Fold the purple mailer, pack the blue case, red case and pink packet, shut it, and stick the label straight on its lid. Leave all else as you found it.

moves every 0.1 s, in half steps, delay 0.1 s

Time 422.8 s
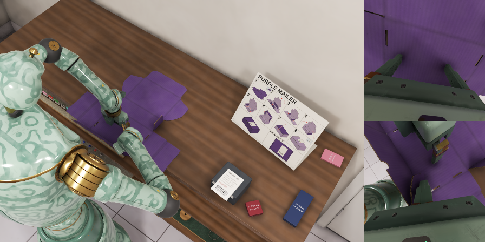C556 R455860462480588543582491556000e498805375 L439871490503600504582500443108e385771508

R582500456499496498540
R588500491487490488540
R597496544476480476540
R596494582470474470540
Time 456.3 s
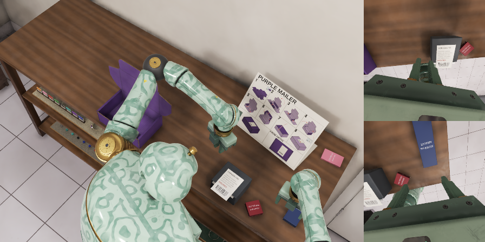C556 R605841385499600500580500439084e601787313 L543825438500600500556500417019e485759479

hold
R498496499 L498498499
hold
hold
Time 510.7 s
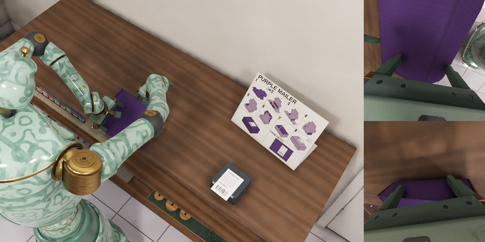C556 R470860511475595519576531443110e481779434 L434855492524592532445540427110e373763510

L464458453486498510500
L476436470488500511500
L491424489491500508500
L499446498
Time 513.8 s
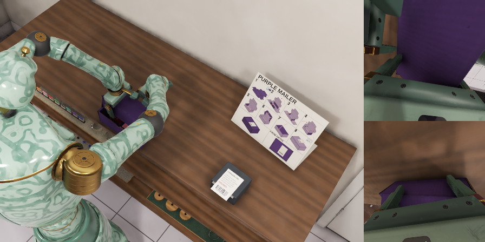C556 R470860511475595519576531443110e481779434 L444850503505600507440508421110e377763508

hold
R515462498509502513460e539480481
R528424496519504527460
R513402485529504536460 L500500500
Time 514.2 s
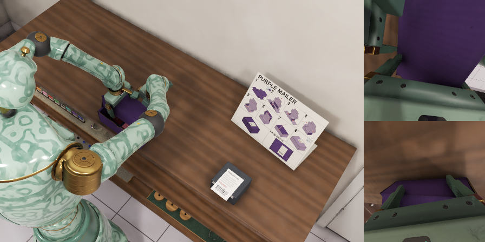C556 R472855511471593523573537443077e489775430 L444850504505600507440509421110e377763509

R477404472531500541460
R446432458525500535460
R430470449516500524469
R442500457509498513500
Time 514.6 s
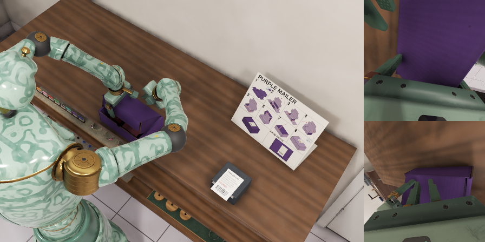C556 R466839504451577540560564452008e503775413 L444850504505600507440509421110e377763509

R469518472503498505500
R484526483 L500502500502502499500
R488528486 L502504499506504495500
R488530486 L499502496
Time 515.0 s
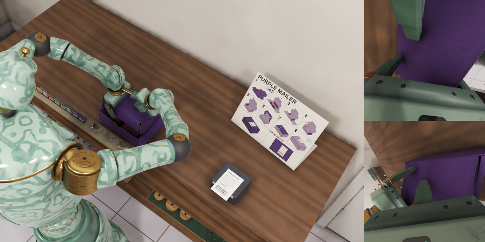C556 R460842499448574542558567454000e503778410 L444850503506599509439511422110e377763509

R491528489 L493498489
R495526490 L485494481502500499500
R494526492 L480492475
R494526492e495508503 L473486471e489476509
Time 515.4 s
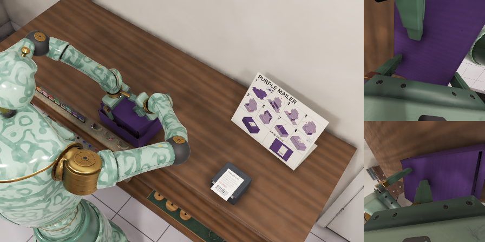C556 R458847498448574542558567454000e502780409 L442850500508599511439514422110e375762510

R495526494e494508505 L465480472
R497522497e493510502 L453472496495500503500
R497522497e493512502 L444464527491500508500
R499520498e493510502 L440462559489498509500
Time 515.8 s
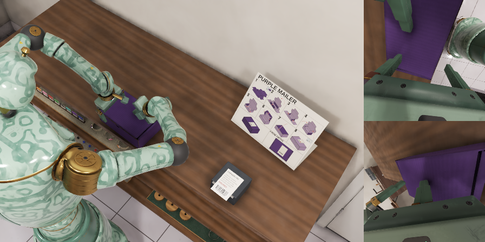C556 R458851497448574542558567454000e501782409 L434846498508599510438512422110e368755514

R499518498 L442468574489500509500
L463480553492500506500
L487494521
hold
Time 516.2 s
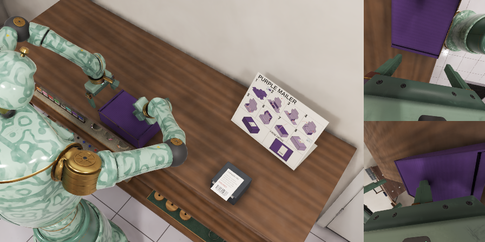C556 R458851497447574542558567454000e501782409 L424840509503600503438505421110e359753517

R499516498
hold
L499500502
hold
L501502504
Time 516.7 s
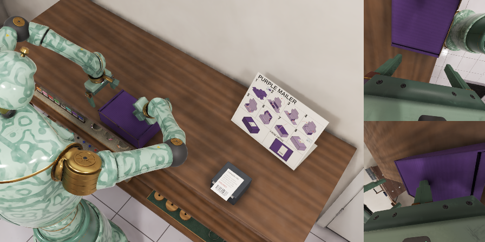C556 R458851497447574542558568454000e501782409 L424840509503600504438504421110e359753517

hold
hold
hold
R515486486 L531498501493500496460
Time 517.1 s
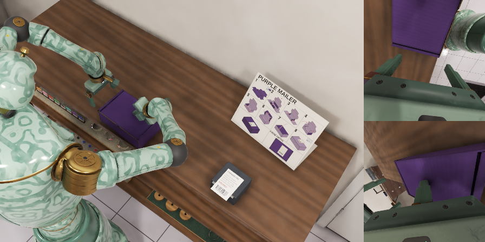C556 R458851497447574542558568454000e501782409 L424840510502600504438504421110e359753517

R532460470497498495533 L562498502486502491460
R549444454503488478500 L577498503485502489460
R557452436504476459500 L571498501487502488460
R566470422504470451500 L544498499492502491460
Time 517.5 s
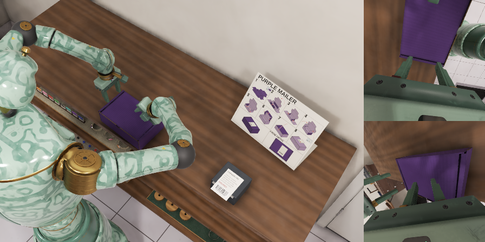C556 R467843488456581539571558460033e509772401 L438840510509599493438500422030e366758514

R575486412503470449500 L517498499497500495470
R579494405503470449500e530452430
R579496405504468447500
R579496405504468447500
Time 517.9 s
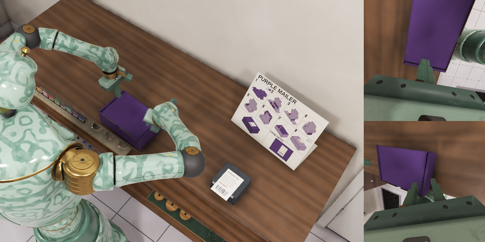C556 R482841469480592535594528480033e515763387 L441840510511599492438500422000e367759514

R581494406503470449500
R579496405505470449500
R579496405504468447500
R579496405504470447500
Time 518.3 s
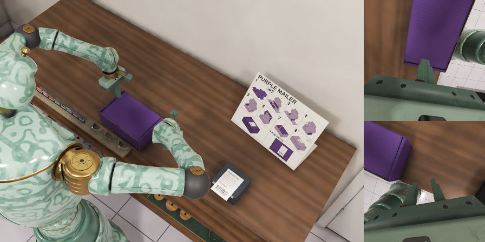C556 R499841449507593537600491502033e516760367 L441840510511599492438501422000e367759514

R579496405503470449500 L498500499
R579496405505470449500
R577496406506470447500
R577496406506470447500
